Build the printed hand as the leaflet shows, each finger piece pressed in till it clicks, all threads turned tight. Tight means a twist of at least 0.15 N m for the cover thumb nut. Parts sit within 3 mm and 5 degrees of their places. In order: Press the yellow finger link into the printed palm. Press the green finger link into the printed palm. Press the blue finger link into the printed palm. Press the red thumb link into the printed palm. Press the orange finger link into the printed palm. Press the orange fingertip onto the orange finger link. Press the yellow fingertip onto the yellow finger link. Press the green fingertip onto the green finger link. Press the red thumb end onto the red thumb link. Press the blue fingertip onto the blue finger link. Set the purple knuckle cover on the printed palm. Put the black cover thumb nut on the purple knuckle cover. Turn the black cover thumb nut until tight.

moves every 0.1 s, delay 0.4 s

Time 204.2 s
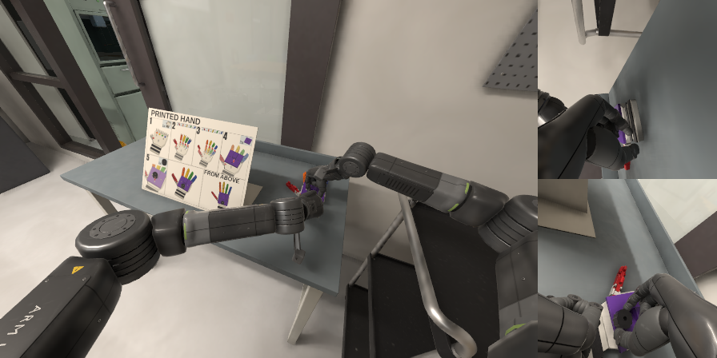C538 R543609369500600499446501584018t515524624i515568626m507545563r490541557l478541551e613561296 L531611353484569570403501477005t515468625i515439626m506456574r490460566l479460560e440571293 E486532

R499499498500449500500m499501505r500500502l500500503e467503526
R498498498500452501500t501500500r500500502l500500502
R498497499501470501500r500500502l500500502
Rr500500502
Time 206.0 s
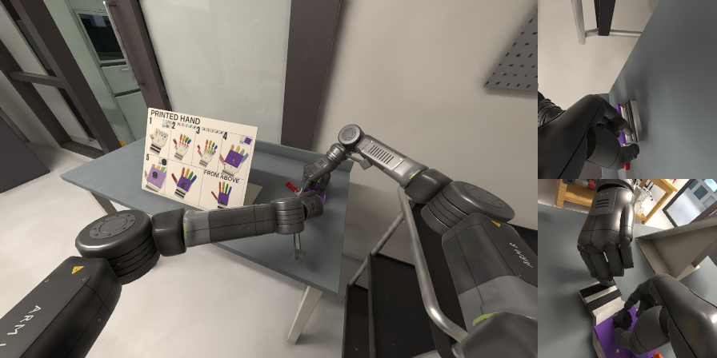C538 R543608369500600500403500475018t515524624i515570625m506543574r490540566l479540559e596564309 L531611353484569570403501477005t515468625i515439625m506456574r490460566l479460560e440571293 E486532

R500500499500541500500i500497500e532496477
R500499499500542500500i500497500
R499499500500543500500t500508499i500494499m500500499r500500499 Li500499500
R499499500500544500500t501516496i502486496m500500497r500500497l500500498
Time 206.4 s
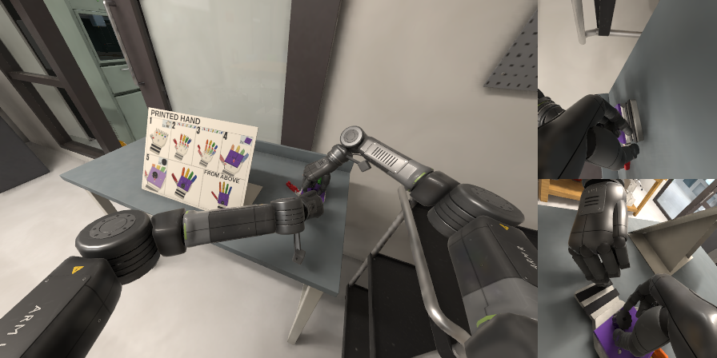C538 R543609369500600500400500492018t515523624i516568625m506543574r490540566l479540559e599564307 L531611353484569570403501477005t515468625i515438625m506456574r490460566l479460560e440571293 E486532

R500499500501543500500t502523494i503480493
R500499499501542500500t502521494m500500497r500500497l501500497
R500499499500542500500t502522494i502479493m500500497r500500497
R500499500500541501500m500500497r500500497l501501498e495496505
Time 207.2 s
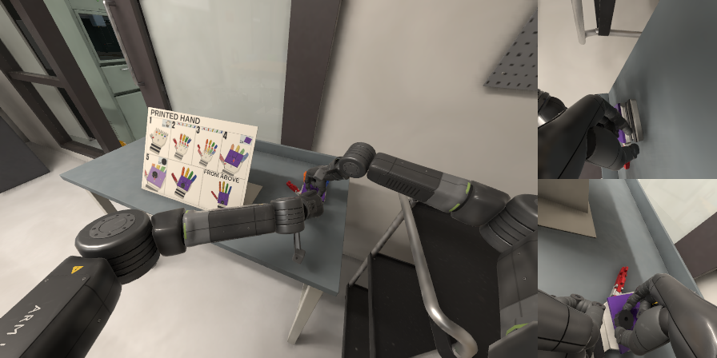C538 R543609369500600500459500591013t514526624i516565625m506543569r490540561l479540556e613560296 L531611353484569570403501477006t515468625i515438625m506456574r490460566l479460560e439571293 E486532

Rt502517495i503483494l500500498
Rt501507498i501493498m500501500r499500500l501500500 Li500501501
R500499499500498500500t500499500i500501500m500500502r500499501l500499501
R500499499500484500500t500499500i500501500
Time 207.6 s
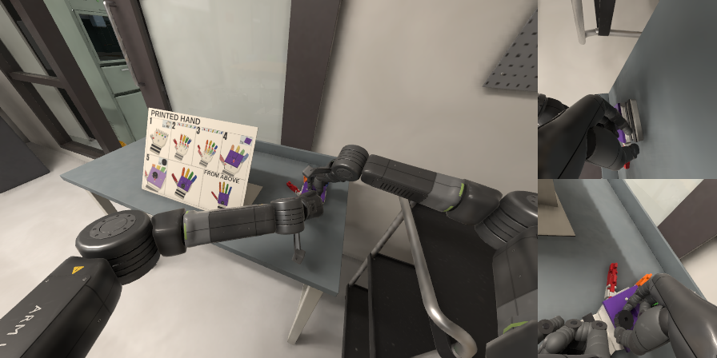C538 R543609369500600500476500597013t515526624i515565625m506543566r491540558l479540554e612559297 L531611353484569570403501477006t515468625i515438625m506456574r490460566l479460560e440571293 E486532

R500498499500468500500t500499500i500502500l500500501e507496493
R501498499500460500500t499498500i500502500
R500498499500459500500t499495500i500505500m500500501r500500501 Li501500499
R499499499501458500500t500496500i500505500m500501503r500500502l500500502
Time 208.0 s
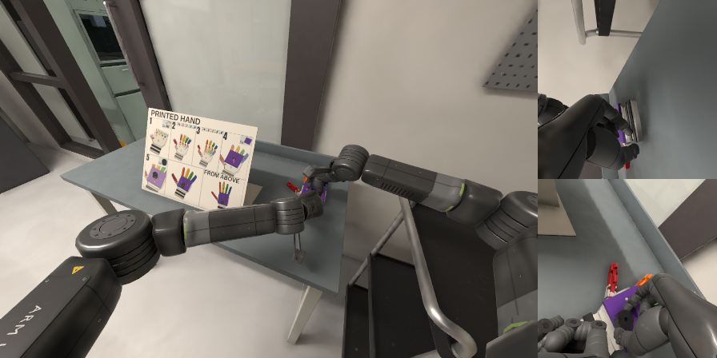C538 R543609369500600500472500596016t515525624i515566625m506544566r490540558l479540553e612559297 L531611353484569570403501477005t515468625i515438626m506456574r490460566l479460560e440571293 E486532

R498499499501456500500t500498500m500500506r499501504
R498499498500455500500m500500506r499501504
R498499498500451500500m500500502r500501503l500500502
R499499498500448500500m500500502r500500502
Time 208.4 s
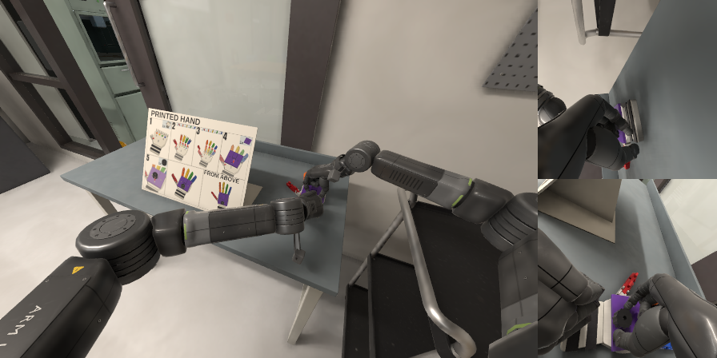C538 R543609369500600499425501566021t515521624i515571625m506543567r491540559l479540554e613559296 L531612353484569570403501477005t515468625i515439626m506456574r490460566l479460560e439571293 E486532

R499498498500459501500m500500502r500500502l500500502
R499498498500479501500r500500502
Rr500500502l501500502
hold
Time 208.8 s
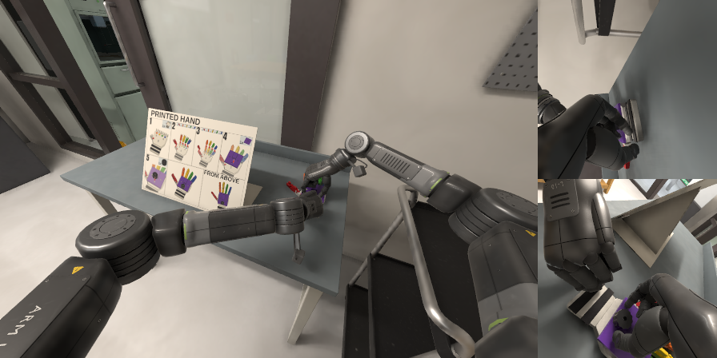C538 R543609369500600500400500504024t515520624i515573625m506544572r490540563l478540557e605563303 L531612353484569570403501477005t515468625i515438625m506456574r490460566l479460560e439571293 E486532

hold
R499499500t500505500i500495500l500499501
hold
Ri500495500
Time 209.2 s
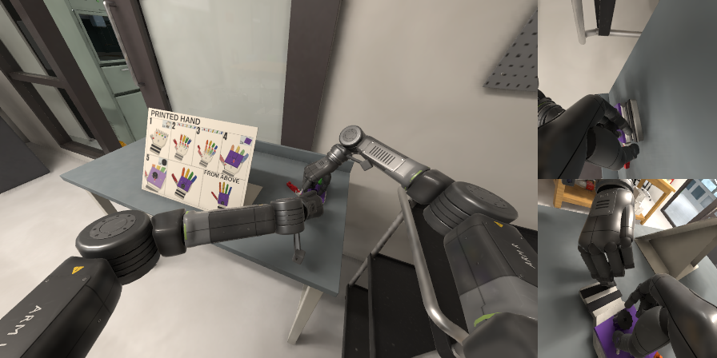C538 R543609368499600500403499476023t515520624i515573625m506543574r490540566l479540559e597564309 L531612353484569570403501477005t515468625i515438625m506456574r490460566l479460560e440571293 E486532

Rt500499500i500495500
Ri500495500
R499499499500503499500i500495500
R499499499500517499500t500504500i500496499
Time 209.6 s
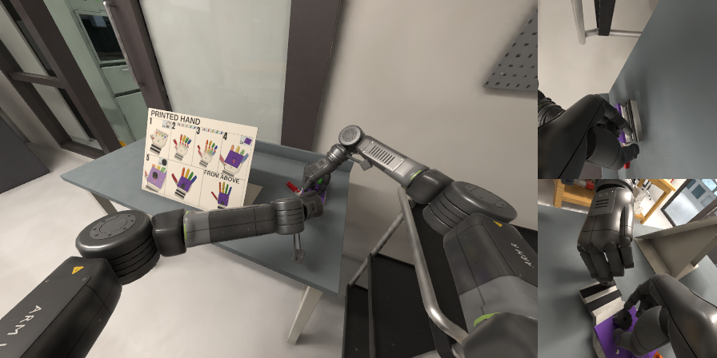C538 R543609369499600500403499476018t515524624i515569625m506543574r490540566l479539560e597564309 L531612353484569570403501477005t515468625i515438625m506456574r490460566l479460560e440571293 E486532

R499500500501534500500t501513497i501488496m500500498r500500498l501501498e529498481
R500500500501542500500t502522494i503481493m500500497r500500497l501500497 Li500501501
R500499499500543500500t503523493i504479492m500500497r500500497l501500497
R499499500500543500500i504479492m500500497r500500497l501500497
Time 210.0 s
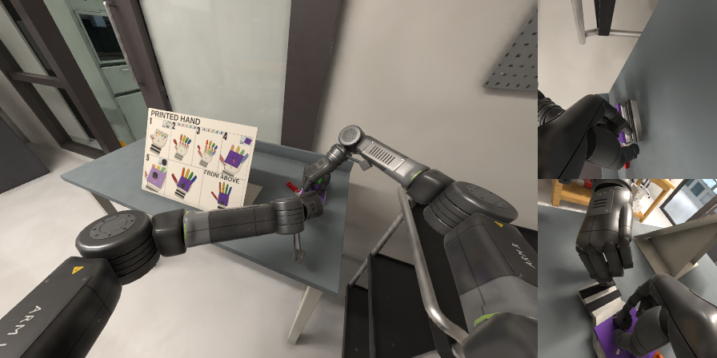C538 R543609369500600499402500480017t515522624i515565626m506543574r490540566l478539560e597564309 L531612353484569570403501477006t515468625i515438625m506456574r490460566l479460560e440571293 E486532

R499499500500544501500m500500497r500500497
R499499499500543501500m500500497r500500497l500500498
R498499499500542500500t505522494m500500497r500500497l500500498e505492495
R498499500500542500500 Li500500499
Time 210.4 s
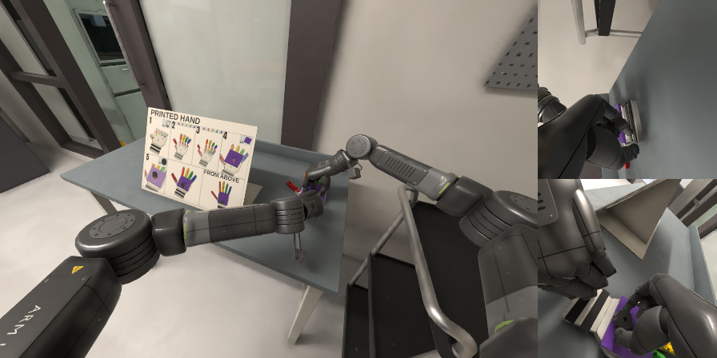C538 R543609369501600500408501539013t513526624i516564625m506544571r490540563l479539557e609562300 L531611353484569570403501477005t515468625i515439626m506456574r490460566l479460560e439571293 E486532

R498499500500541500500m500500497r500501497l500501498
R498499500500528500500
Rt506523494m500500497l500501498 Li500499500
R499498499500502499500i502480493m500501498r499501499
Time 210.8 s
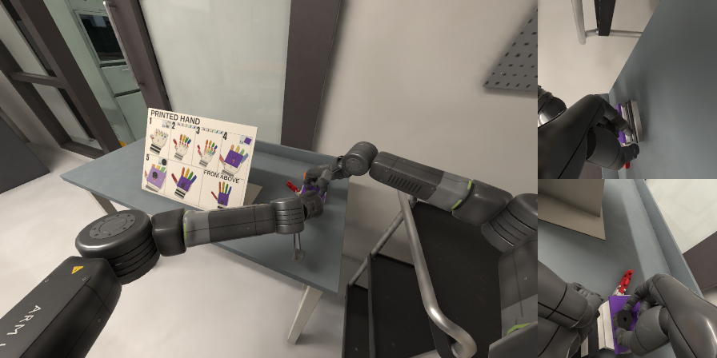C538 R543609369500600500447500585014t513525624i517564625m506544567r490540560l479539554e613560296 L530612353484569570403501477005t515468625i515439626m506456574r490460566l479460560e439572293 E486532

hold
hold
R499499500t504518495i502483494r500501499l500501500
R499499499500497500500t502507498i501493498
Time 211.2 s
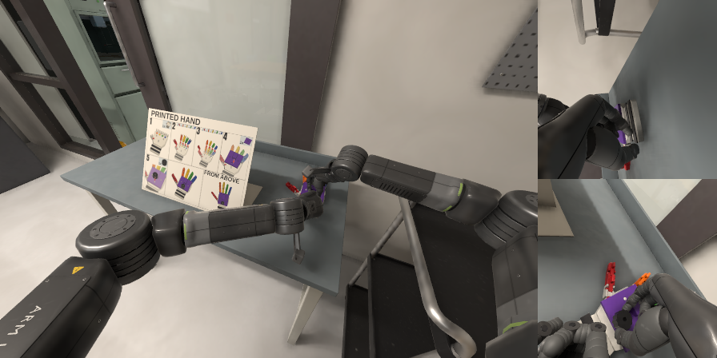C538 R543609370500600500477500597014t514525624i517564625m506544564r490541557l479540552e612559298 L530612353484569570403501477005t515468625i515439625m506456574r490460566l479460560e439572293 E486532

R499499498500482500500t499500500i500501500r500499500l500499500e506495495 Li500498501
R499499498500467500500t499499500r500499501l500499500
R500498498500460500500t500498500i501501500
R500498498500459501500t500498500i501501500
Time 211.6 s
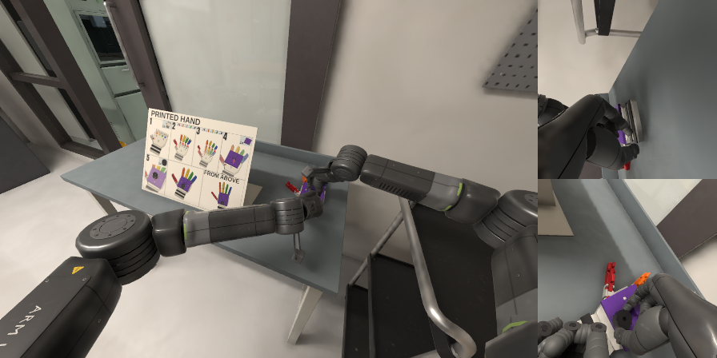C538 R543609370500600500477500597014t515525624i516564625m506545563r490542557l478541551e611559298 L530612353484569570403501477005t515468625i515439625m506456574r490460566l479460560e439572293 E486532

R499499498500460500500t500495500i500504500m500499501r500500501l501500501
R499499499500458500500t500497500i499505500m500499505r500500502l501499503
R499499499500456500500i499505500m500498507r500499506 Li500497501
R499499499500453500500t501500500i499502500m500499507l500499506
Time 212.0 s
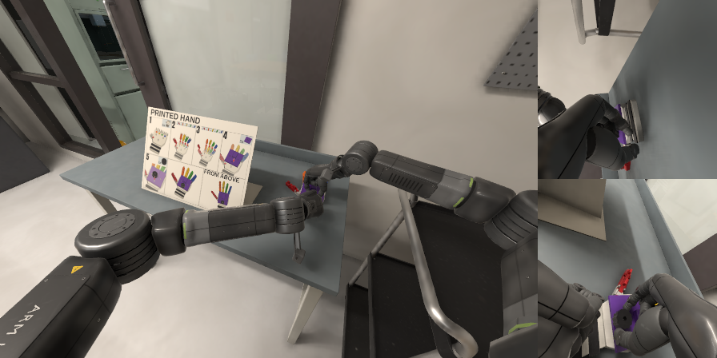C538 R543608369500600500435500576018t514523624i516568626m506545563r490541557l478540552e614558296 L531611353484569570403501477005t515468625i515439625m506456574r490460566l479460560e439571293 E486532

R498499498500449500500m500500506 Li500497500
R498498498500456501500m500501504r500500502
R499499498500477500500r500500502l501500502 Li500497500
Rr500500502 Li500497501
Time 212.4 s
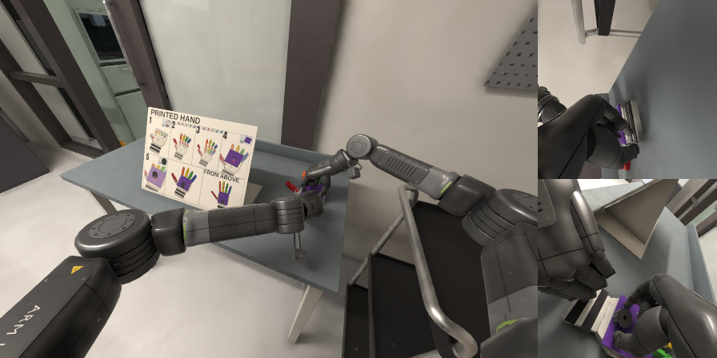C538 R543608369500600500403500525023t514520624i515573626m506543569r490540561l479539554e609561300 L531611353484569570403501477005t515468625i515439626m506456574r490460566l479460560e439571293 E486532

R500499499501499500500
R500499499501500500500
hold
hold
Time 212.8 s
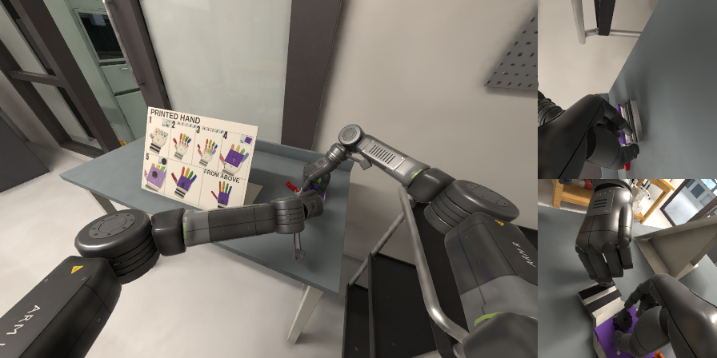C538 R543608368500600499403500476023t515520624i515573626m506543574r490540565l479539559e597563308 L531611353484569570403501477005t515468625i515438625m506456574r490460566l479460560e440571293 E486532

R499498500t500505500i500495500
R499499501
Rt500505500i500494500
R499499500t500499500i500494500
Ri500494500
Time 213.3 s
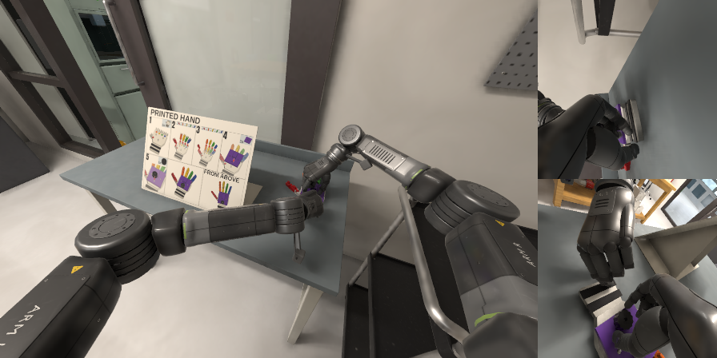C538 R543608368500600500403500476023t515520624i515573626m506543574r490540566l479539560e597563309 L531611353484569570403501477005t515468625i515438625m506456574r490460566l479460560e440571293 E486532

Rt500501500i500498500 Li500497501
Rt500511498i501491497m500500499r500500499l500500499
R500499499500503500500t501520495i503483494m500500497r500500497l500500497
R500500499500518500500t502524493i504478492l501500497e516497490
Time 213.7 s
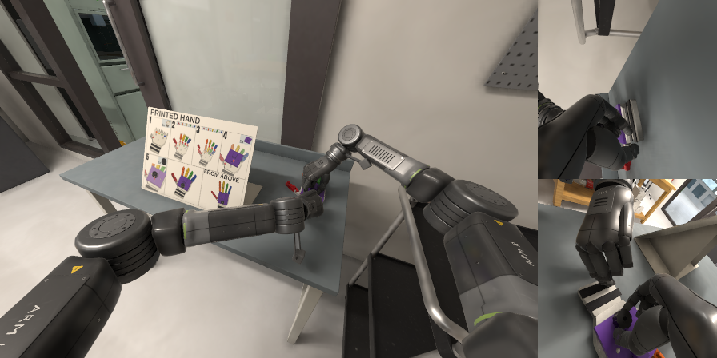C538 R543608369500600500403500476016t515524624i515567626m506543574r490540566l479539560e597563309 L531611353484569570403501477005t515468625i515438625m506456574r490460566l479460560e440571293 E486532

R500500499500533500500m500500497r500500497
R501499499500541500500t503523493i503478492m500500497r500500497l501501497
R500499499500543500500m500500497 Li500498501
R500499499500544500500m500500497r500500497l500500498
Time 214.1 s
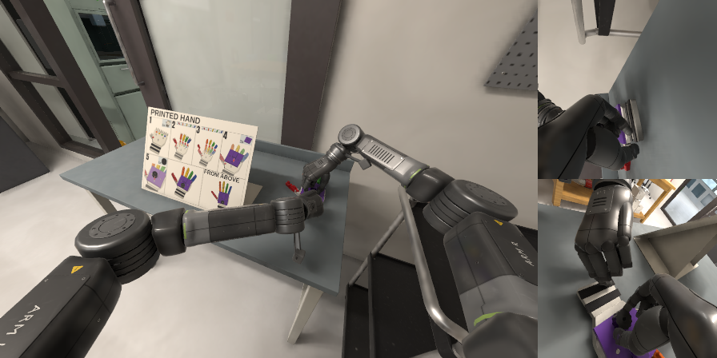C538 R543608369500600500403500478014t515525624i515564625m507543573r490540564l479539558e597563309 L531611353484569570403501477005t515468625i515438625m506456574r490460566l479460560e440571293 E486532

R500499499500543500500t506522494m500500497r500501497l500500498
R500500499500542500500e511490490
R500500499500542500500t506523493m500500497r500501498l500501498
R500500499500543500500 Li500498500
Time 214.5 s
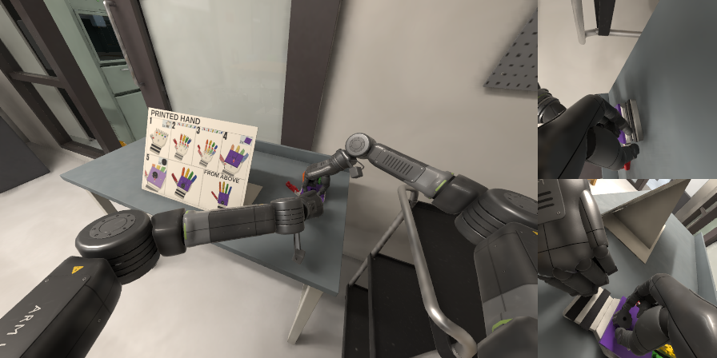C538 R543609369500600500405500531013t513526624i517564625m507544569r490540561l479540555e609562300 L531611353484569570403501477006t515468625i515438626m506456574r490460566l479460560e439571293 E486532

R500499499500541500500
R499499499501528499500t506523493i501479492m500501498r499501499l500501499
hold
hold
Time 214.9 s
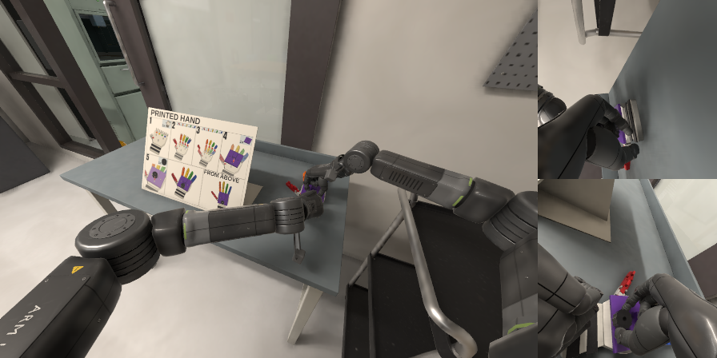C538 R543609369500600499441500581013t514526624i517564625m507544565r490541558l479540553e614558296 L531611353484569570403501477005t515468625i515438626m506456574r490460566l479460560e439571293 E486532

Rr500502499l500501499
Rt504519495i503483494r500501500
Rt501507498i501493498l501500500
R499499499500498500500t499500500i500501500r500499500l500499501
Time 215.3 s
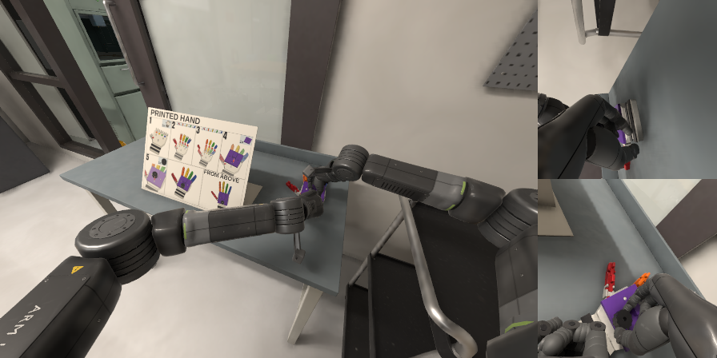C538 R543609369500600501477499597014t515526624i515564625m507544563r490542556l478541551e612558297 L531611353484569570403501477005t515468625i515438625m506456574r490460566l479460560e439571293 E486532

R499499499500485500500t500499500i500501500r500499500e504495496
R500499498499469500500t500498500i500501500
R500498498500461500500t500498500i500502500
R499499499500460500500t500495500i500505500m500500501r500500501l501500501
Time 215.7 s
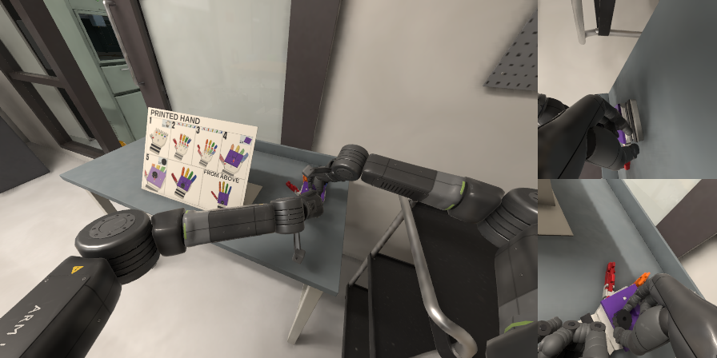C538 R543609369500600500477500597015t516525624i515565625m507545562r490543556l478542551e612558298 L531611353484569570403501477005t515468625i515438625m506456574r490460566l479460560e439571293 E486532

R499499499500460500500t500497500i501506500m500499506r500499504
R499498499500458500500m500500507l501498505
R499498499501456500500m500500506r500499507l500499504e483515515 Li500499501
R498499499500454501500m500500506
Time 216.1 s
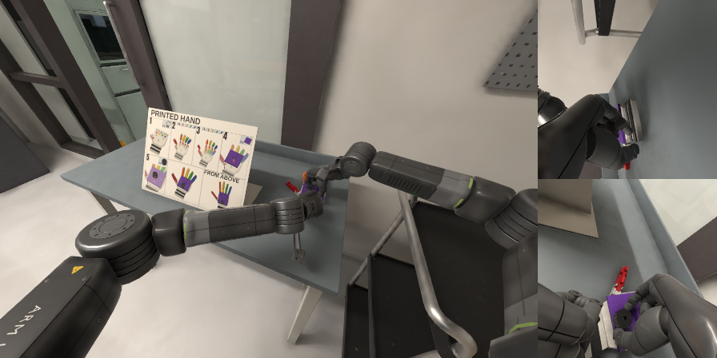C538 R543609369500600499443501582019t515523624i515568625m507545562r490542556l478541551e614557296 L531611353484569570403501477006t515468625i515438625m506456574r490460566l479460560e439571293 E486532

R499500498500449500500i500499500r500500504l500500502 Li500499500
R499499498501453500500r500500502
R498498499500472500500m500500501l501500502
R499498499r500500501
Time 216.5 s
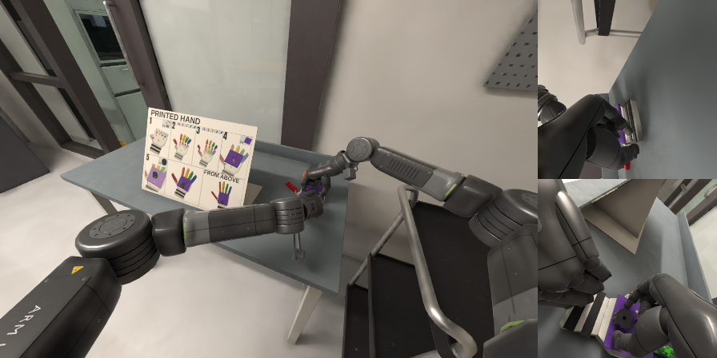C538 R543608369501600500407501536024t515520624i516574625m507544569r490540561l478539555e609561300 L531611353484569570403501477005t515468625i515438626m506456574r490460566l479460560e439571293 E486532

Rt500501500m500500501l500500502
hold
hold
Ri499499500l501500500
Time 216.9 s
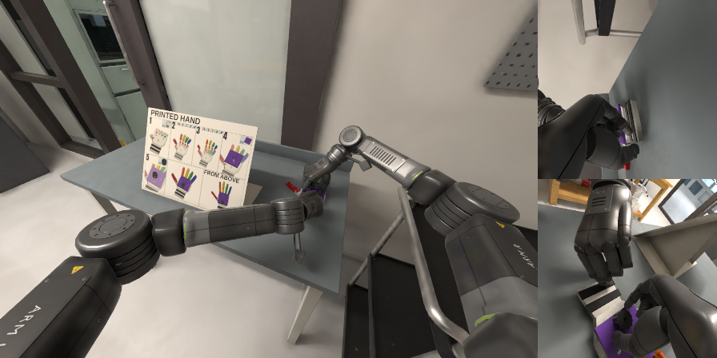C538 R543609369500600500403500477024t515520624i516573625m507544573r490540565l478539558e597564309 L531611353484569570403501477005t515468625i515438625m506456574r490460566l479460560e440571293 E486532

Rt499504500i499495500
Li500500501
Rt500504500i500494500
Rt500504500i500494500
R500499499500502500500t500499500i500494500
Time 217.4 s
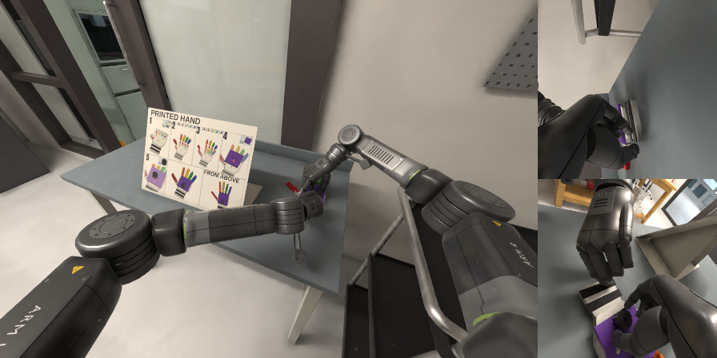C538 R543608369500600499403500476022t515521624i515572625m507544574r490540566l479539559e596564309 L531611353484569570403501477006t515468625i515438625m506456574r490460566l479460560e440571293 E486532

R499500500500517500500t500501500i500498500 Li500499500
R499500500501534500500t501510498i502490497m500500499r500500499l500500499
R500500499501542500500t502520495i503484494m500500497r500500497l500500497e533496476 Li501500499
R500500499500544500500t503525493i504479492 Li501500499
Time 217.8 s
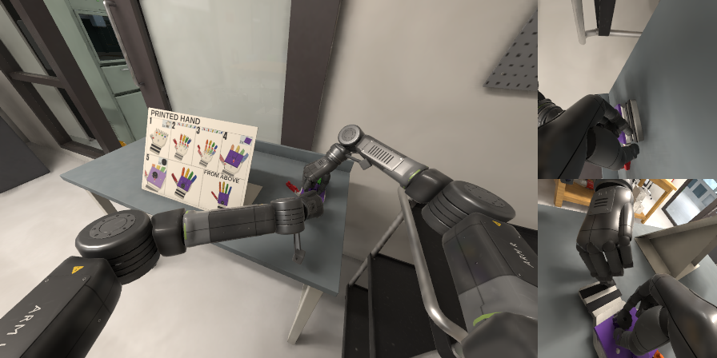C538 R543608369500600500403500476016t515524625i515566626m507544574r490540566l479539559e596564309 L531611353484569570403501477005t515468625i515439626m506456574r490460566l479460560e440571293 E486532

R500500499500544500500t504523493i503479492m500500497r500500497
R499499499500543500500t504523493i502478492m500500497r500500497l501501498
R499499499500542500500t505523493i502478492m500500497l501501498
R499499500500542500500m500500497r500500497l500501498
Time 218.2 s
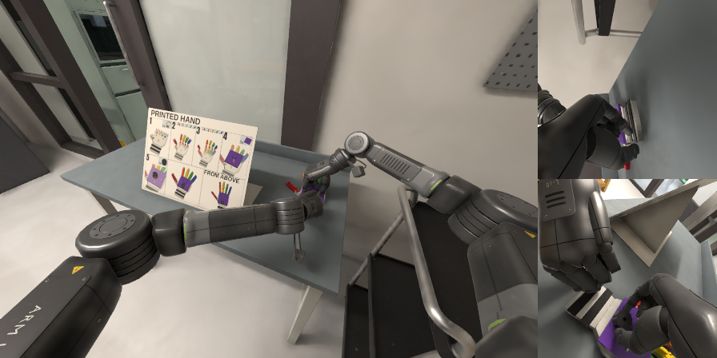C538 R543609369500600500403500523014t514525624i516564625m507544572r490540564l479540557e606563303 L531612353484569570403501477005t515468625i515438625m506456574r490460566l479460560e439571293 E486532

R499500499500542500500
R499499499501541500500m500500497r500501497l500500498e496496505
R499499500501528500500
R499499500500512500500m500500497r500501498l500501498 Li500500501
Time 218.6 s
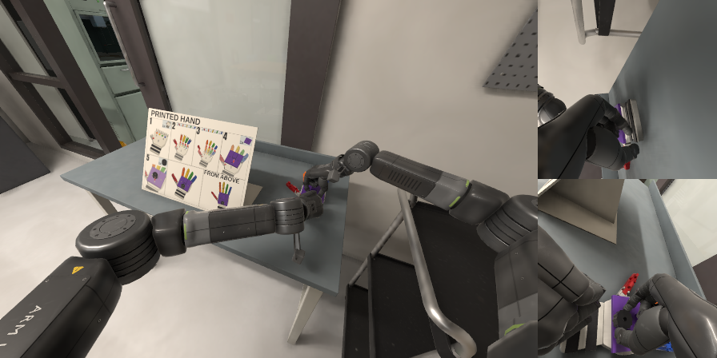C538 R543609369500600499435501576013t514526624i515564625m507544569r490540561l479540555e613561296 L531612353484569570403501477006t515468625i515438625m506456574r490460566l479460560e439572293 E486532

hold
Rm500501498r499501499
Rt503519495i503483495r500501499l500500499
Rt501507498i501493498m499500500l500499500
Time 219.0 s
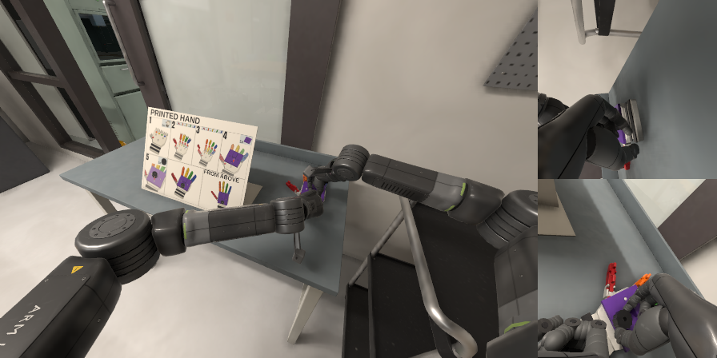C538 R543608369500600501476499597014t514526624i515564625m507544566r490541558l479541553e612559297 L531611353484569570403501477005t515468625i515438625m506456574r490460566l479460560e439571293 E486532

R499499499500498500500t500499500i500501500m500499501r500499501
R499499499500484500500t500499500i500501500r500499501l500500501e505497495
R499499498500468500500t500499500i500502500
R500499498500459500500t500498500i500502500
R500499498500458500500t500495500i500505500m500500501r500500501
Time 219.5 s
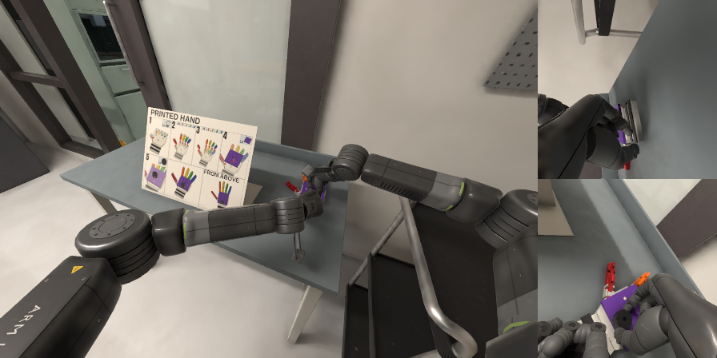C538 R543608369500600500477500597015t514525624i515565625m506544564r490542557l478541551e612559298 L531611353484569570403501477005t515468625i515439626m506456574r490460566l479460560e439571293 E486532

R500499499500458500500t500496500i500506500m500500505r500500502l500500502
R499499499500456500500t500498500m500500506r500501504l501498505
R498499499500454500500i500504500m499500506r500500504
R498499498500452500500i500501500m499500505l500500503
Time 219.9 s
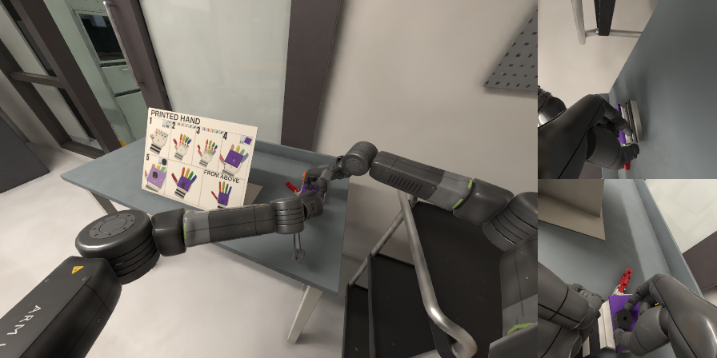C538 R543609369500600500436500577018t514523624i515568625m507544564r490541558l478541552e614559296 L531611353484569570403501477005t515468625i515439626m506456574r490460566l479460560e439571293 E486532

R499499498500449500500t501501500r500500502l500500502 Li500499500
R499499498501458501500m500500502r500500502
R499498499501478501500i500499500
R500498499m500500501r500500502l501500501
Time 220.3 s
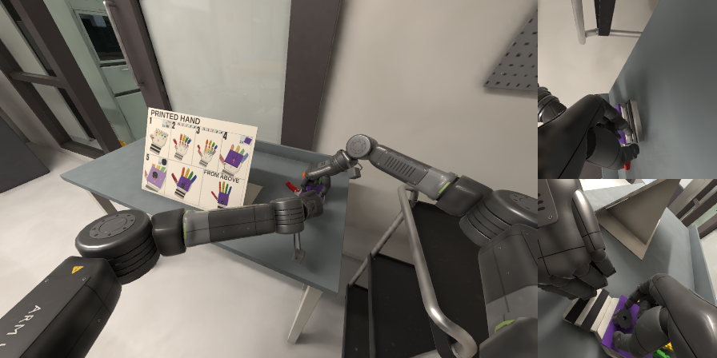C538 R543609369500600499403501523024t514520624i515574625m506544571r490541562l479539557e609562300 L531611353484569570403501477005t515468625i515439626m506456574r490460566l479460560e439571293 E486532

R500499499500500499500
Ri500499500r500499502
Rl500499501 Li500499500
Rt499505500i500495500
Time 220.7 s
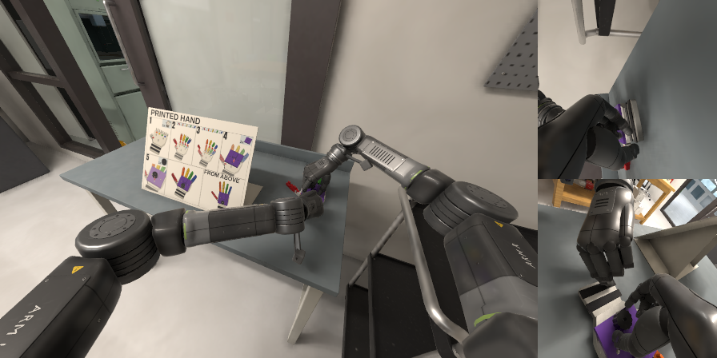C538 R543608369499600500403499475023t515521624i515574625m506543573r490541564l478540558e597564308 L531611353484569570403501477005t515468625i515438625m506456574r490460566l479460560e440571293 E486532

Ri500495500
Ri500495500
Rt500501500i500494500
Rt500499500
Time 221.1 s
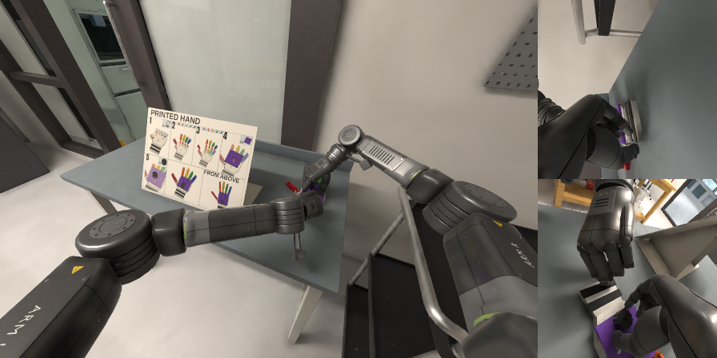C538 R543609369500600500403500476023t515521624i515573625m506543574r490540566l479539560e597564309 L531611353484569570403501477005t515468625i515438625m506456574r490460566l479460560e440571293 E486532

Ri500494500
R499499499500509500500t501505499i501495499
R499500500500526500500t501514497i502487496m500500498r500500498l500501498e522496486
R500500500500539500500t502523494i503481493m500500497r500500497l501500497 Li500499501
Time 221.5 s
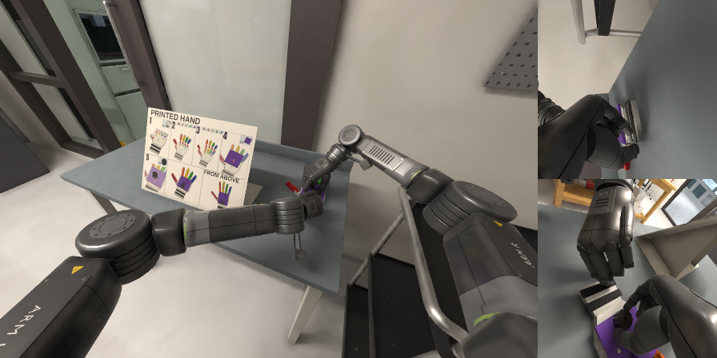C538 R543609369500600500403500476016t515524624i515567626m506543574r490540566l479539560e597564309 L531611353484569570403501477005t515468625i515438625m506456574r490460566l479460560e440571293 E486532

R500500499500543500500t503524493i503479492m500500497l501500497
R500500499500543500500t503524493i503478492m500500497r500500497l501501497
R500500500500543500500m500500497r500500497l501500497
R500500500500543500500t504523493m500500497l500500498
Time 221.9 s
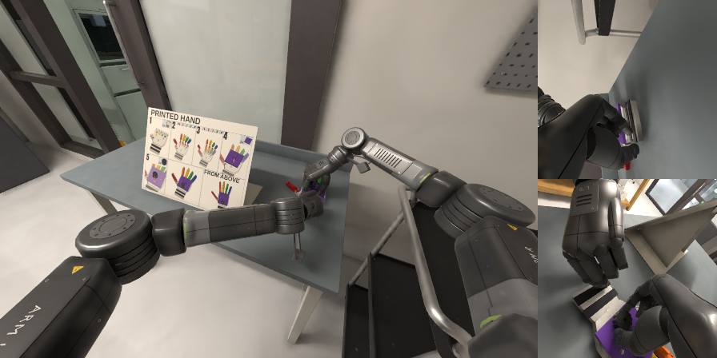C538 R543609369500600499400500500014t514525624i516564625m506543573r490540565l479539559e601563306 L531611353484569570403501477005t515468625i515438625m506456574r490460566l479460560e440571293 E486532

R500500499500542500500m500500497r500500497l500500498
R500500499500542499500
R499500499500543499500m500500497r499500497l500501498e495495505
R499499500500535500500
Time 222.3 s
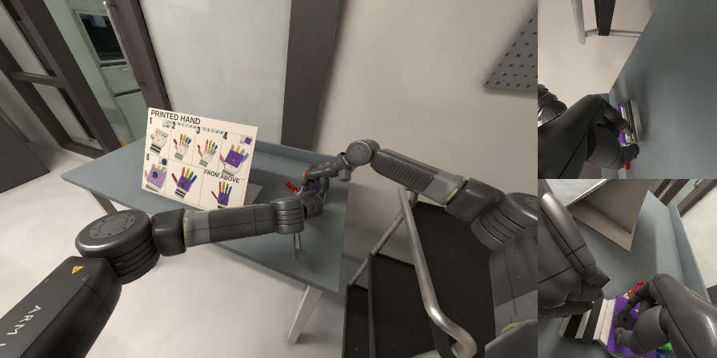C538 R543609369500600500419500559013t514526624i515564625m506543569r491540561l480539555e612561298 L531611353484569570403501477005t515468625i515438626m506456574r490460566l479460560e440571293 E486532

R499499500500520500500m500500497r500501498l500501498
hold
R499499499
Rt505523493i504479492m500502499r499502499l500501499
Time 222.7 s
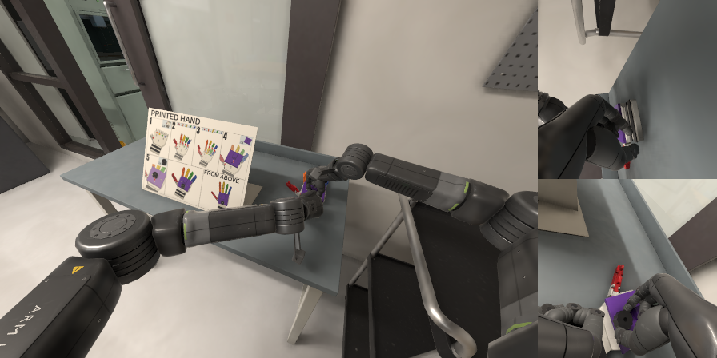C538 R543609369500600500467500594013t514526624i515564625m506544566r490540558l479540553e613559297 L531612353484569570403501477005t515468625i515438626m506456574r490460566l479460560e439572293 E486532

Rt503513497i502488497m500501500r500501500 Li500499500
R499499499500499500500t500501500i500499500m500500501r500499500l500500501
R499499499500491500500t499499500i499501500m500499501l500499501
R500499498500476500500t500499500i500501500e506496494
R501499498500464500500t500498500i500502500
R501499498500460500500t500498500
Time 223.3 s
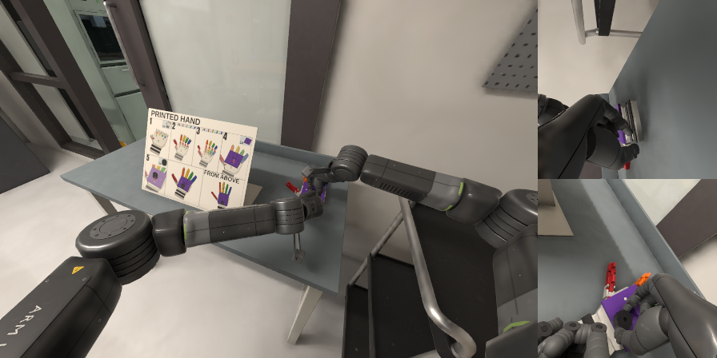C538 R543609370500600500477500597014t514525624i516564625m506545563r490542556l478542551e612559298 L531612353484569570403501477005t515468625i515439626m506456574r490460566l479460560e439571293 E486532

R499499499500459500500t500496500i500506500m500499503r500500503l501500502
R499499499500459500500i501506499m500500506r500499504l500500502
R498499499500456500500t501499500i500506499m500500506r500500506l501499505
R499499499500454500500t501500500i500502500m500500506l500499503e478516519
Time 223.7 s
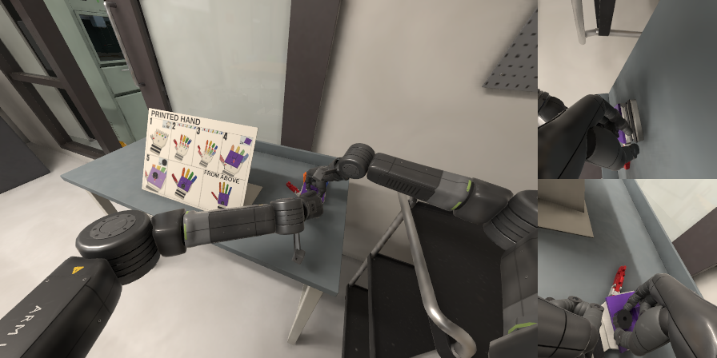C538 R543609369500600500449500586017t514524624i515568626m506544564r490540557l478541552e614558296 L531612353484569570403501477005t515468625i515438626m506456574r490460566l479460560e439572293 E486532

R498499498501462501500m500500505r500500503l500500503
R499499498501481501500i500499500r500500502l500500502
Rr500500502 Li500498500
Ri500499500l500500502
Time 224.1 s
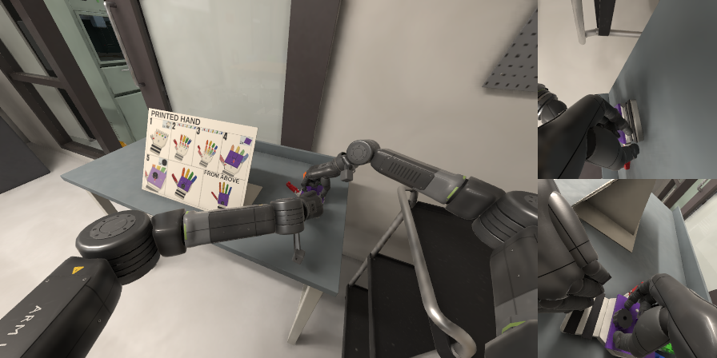C538 R543609369500600499409501542024t514520624i515574625m506543569r491539561l478540554e610560299 L531612353484569570403501477005t515468625i515439625m506456574r490460566l479460560e439572293 E486532

R500499499500500499500r500501501l500500501
Rl501499501
hold
Rt500505500i500495500
